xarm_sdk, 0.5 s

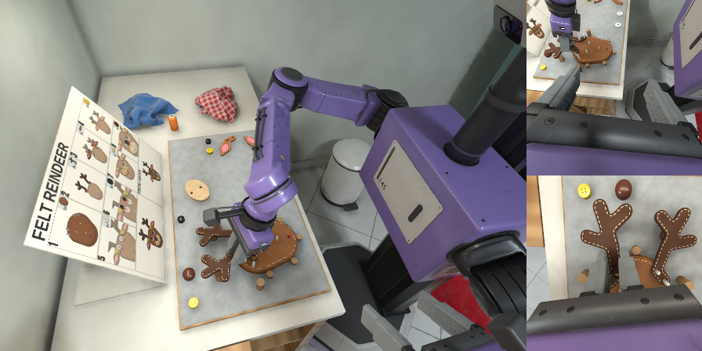R 521 61 80, 32 10 -94, 31 -95 0, 18. L 302 255 239, 17 -82 -55, -98 -9 -18, 94. Base. Camera 539 332 661, -15 -63 -76, -98 17 6
right.set_servo_cartesian([520.6, 60.9, 80.4, 179.8, -19.8, 18.1])
right.set_gripper_position(162)
left.set_servo_cartesian([302.4, 254.7, 239.0, -162.0, -54.5, -99.9])
left.set_gripper_position(850)
base.move(0.0, 0.0, 0.0)

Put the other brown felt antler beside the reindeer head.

right.set_servo_cartesian([521.5, 65.0, 75.6, 180.0, -20.2, 16.3])
right.set_gripper_position(0)
left.set_servo_cartesian([302.5, 253.7, 239.3, -161.9, -54.5, -99.9])
